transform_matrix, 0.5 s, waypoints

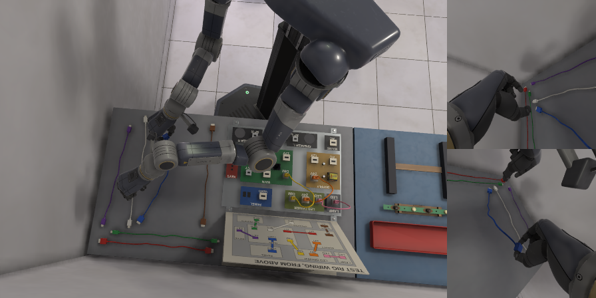R 489 16 130, 1 2 -100, 100 -6 0, 8, tips 15 30 124, 15 62 126, 7 45 64, -10 42 58, -22 41 52. L 673 131 168, 26 22 -94, -91 37 -17, 23, tips 15 -21 125, 15 -74 125, 6 -44 74, -10 -40 66, -22 -39 59. Base. Camera 495 389 1206, -14 -20 -97, -83 55 1
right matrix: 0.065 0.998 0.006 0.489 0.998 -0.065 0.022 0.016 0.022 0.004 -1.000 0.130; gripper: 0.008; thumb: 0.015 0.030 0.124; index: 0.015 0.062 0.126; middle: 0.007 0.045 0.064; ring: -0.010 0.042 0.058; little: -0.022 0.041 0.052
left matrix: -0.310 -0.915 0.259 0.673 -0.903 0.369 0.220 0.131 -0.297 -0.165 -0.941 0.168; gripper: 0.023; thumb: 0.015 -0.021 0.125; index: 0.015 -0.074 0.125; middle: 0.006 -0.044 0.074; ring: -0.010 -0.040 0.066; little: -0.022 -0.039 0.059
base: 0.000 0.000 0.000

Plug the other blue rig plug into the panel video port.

right matrix: 0.066 0.998 0.006 0.489 0.998 -0.066 0.024 0.015 0.025 0.005 -1.000 0.130; gripper: 0.000; thumb: 0.016 0.038 0.122; index: 0.016 0.054 0.123; ring: -0.011 0.043 0.058; little: -0.021 0.041 0.053
left matrix: -0.504 -0.758 0.415 0.731 -0.578 0.653 0.489 0.197 -0.642 0.006 -0.767 0.050; index: 0.015 -0.073 0.125; little: -0.021 -0.039 0.059
